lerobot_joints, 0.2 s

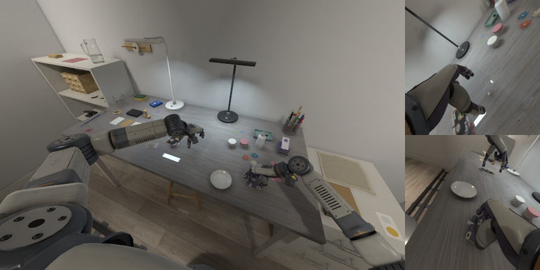R joints 44 28 -52 82 91 -69 -37, 510 -45 -2, -30 20 -93, 27 96 12, 0, tips 18 35 106, 19 56 108, 7 44 68, -10 41 60, -22 40 55. L joints 56 59 -66 105 45 -52 29, 606 279 75, 16 9 -98, -93 34 -12, 85, tips 16 4 124, 24 -97 126, 6 -97 125, -10 -40 66, -22 -39 60. Torso joints 616. Base. Camera 127 33 585, 69 30 -66, 39 -92 0
{"right_j1.pos": 43.9, "right_j2.pos": 28.4, "right_j3.pos": -51.9, "right_j4.pos": 81.9, "right_j5.pos": 91.0, "right_j6.pos": -69.4, "right_j7.pos": -36.8, "right_grip.pos": 0, "right_thumb_x.pos": 17.7, "right_thumb_y.pos": 34.7, "right_thumb_z.pos": 105.8, "right_index_x.pos": 18.6, "right_index_y.pos": 55.5, "right_index_z.pos": 107.9, "right_middle_x.pos": 6.6, "right_middle_y.pos": 43.7, "right_middle_z.pos": 68.3, "right_ring_x.pos": -10.1, "right_ring_y.pos": 41.3, "right_ring_z.pos": 60.5, "right_little_x.pos": -21.7, "right_little_y.pos": 40.3, "right_little_z.pos": 54.8, "left_j1.pos": 56.3, "left_j2.pos": 59.5, "left_j3.pos": -65.7, "left_j4.pos": 104.6, "left_j5.pos": 45.4, "left_j6.pos": -52.3, "left_j7.pos": 29.4, "left_grip.pos": 89, "left_thumb_x.pos": 15.5, "left_thumb_y.pos": 3.5, "left_thumb_z.pos": 124.2, "left_index_x.pos": 23.6, "left_index_y.pos": -96.8, "left_index_z.pos": 125.6, "left_middle_x.pos": 6.3, "left_middle_y.pos": -96.6, "left_middle_z.pos": 125.3, "left_ring_x.pos": -9.8, "left_ring_y.pos": -39.9, "left_ring_z.pos": 65.7, "left_little_x.pos": -21.7, "left_little_y.pos": -38.7, "left_little_z.pos": 59.5, "t1.pos": 615.8, "forward.pos": 0.0, "left.pos": 0.0, "turn_left.pos": 0.0}

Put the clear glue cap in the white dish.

{"right_j1.pos": 44.1, "right_j2.pos": 28.6, "right_j3.pos": -51.8, "right_j4.pos": 82.3, "right_j5.pos": 91.1, "right_j6.pos": -69.6, "right_j7.pos": -36.3, "right_grip.pos": 0, "right_thumb_x.pos": 17.7, "right_thumb_y.pos": 36.4, "right_thumb_z.pos": 104.8, "right_index_x.pos": 18.7, "right_index_y.pos": 53.1, "right_index_z.pos": 106.7, "right_middle_x.pos": 6.5, "right_middle_y.pos": 43.7, "right_middle_z.pos": 68.8, "right_ring_x.pos": -10.1, "right_ring_y.pos": 41.4, "right_ring_z.pos": 60.3, "right_little_x.pos": -21.3, "right_little_y.pos": 40.4, "right_little_z.pos": 54.8, "left_j1.pos": 56.3, "left_j2.pos": 59.5, "left_j3.pos": -65.7, "left_j4.pos": 104.7, "left_j5.pos": 45.4, "left_j6.pos": -52.3, "left_j7.pos": 29.4, "left_grip.pos": 89, "left_thumb_x.pos": 15.5, "left_thumb_y.pos": 3.6, "left_thumb_z.pos": 124.2, "left_index_x.pos": 24.0, "left_index_y.pos": -97.4, "left_index_z.pos": 125.0, "left_middle_x.pos": 6.1, "left_middle_y.pos": -96.6, "left_middle_z.pos": 125.0, "left_ring_x.pos": -9.8, "left_ring_y.pos": -39.9, "left_ring_z.pos": 65.7, "left_little_x.pos": -21.5, "left_little_y.pos": -38.7, "left_little_z.pos": 59.6, "t1.pos": 615.8, "forward.pos": 0.0, "left.pos": 0.0, "turn_left.pos": 0.0}
